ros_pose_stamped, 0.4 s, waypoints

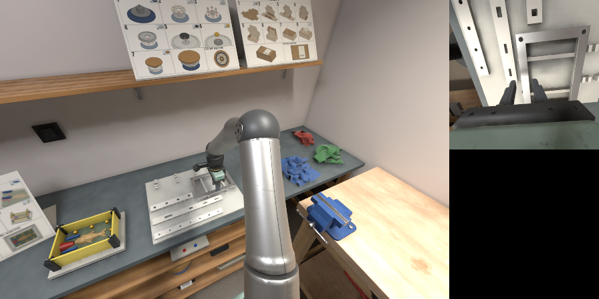R 568 -94 935, 0 0 -100, 100 -2 0, 34. Base. Camera 12 114 1604, 73 -33 -60, -41 -91 0
pose: {position: {x: 0.5685, y: -0.0936, z: 0.9346}, orientation: {x: 0.713, y: 0.701, z: 0.003, w: 0.000}}
gripper: {position: 0.0338}
base: {forward: 0.0000, left: 0.0000, turn_left: 0.000}

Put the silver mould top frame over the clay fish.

pose: {position: {x: 0.5693, y: -0.0988, z: 0.8938}, orientation: {x: 0.710, y: 0.704, z: 0.003, w: 0.001}}
base: {forward: 0.0000, left: 0.0001, turn_left: 0.000}
